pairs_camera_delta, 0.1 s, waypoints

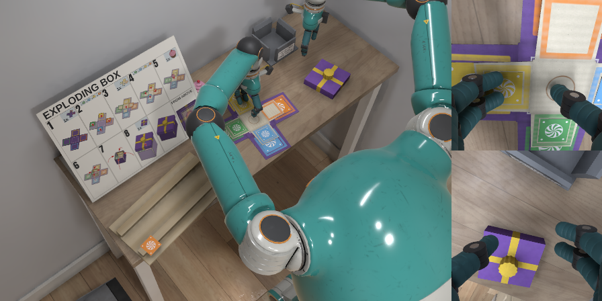R 258 -338 1537, 2 53 85, 33 -80 49, 57, tips 0 -38 145, 12 37 146, -12 37 146. L 70 -139 1514, 2 57 82, 51 70 -50, 47, tips 0 33 145, 12 -32 146, -12 -31 146. Base. Camera 2021, 0 -52 -85

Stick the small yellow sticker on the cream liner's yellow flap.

R: position x=-1 y=+0 z=+1 rotation rx=+0.1 ry=+0.2 rz=+0.3 grip=+1 thumb thumb_x=+0 thumb_y=+0 thumb_z=+0 index index_x=+0 index_y=+0 index_z=+0 middle middle_x=+0 middle_y=+0 middle_z=+0 | L: position x=+0 y=-1 z=-2 rotation rx=+0.2 ry=-0.2 rz=-0.2 thumb thumb_x=+0 thumb_y=+0 thumb_z=+0 index index_x=+0 index_y=+0 index_z=+0 middle middle_x=+0 middle_y=+0 middle_z=+0 | base forward=+0 left=+0 turn_left=+0.0
